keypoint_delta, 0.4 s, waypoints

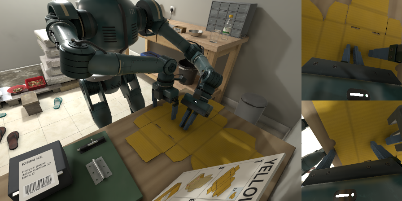R 72 445 545, 3 100 -4, 63 -5 -77, 110. L 149 448 454, -44 82 -38, -64 1 77, 11. Base. Camera 1286, 2 59 81, 100 -3 0

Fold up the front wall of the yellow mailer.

R505507494500501499500501500 L497511501498501508503502501 B500500500
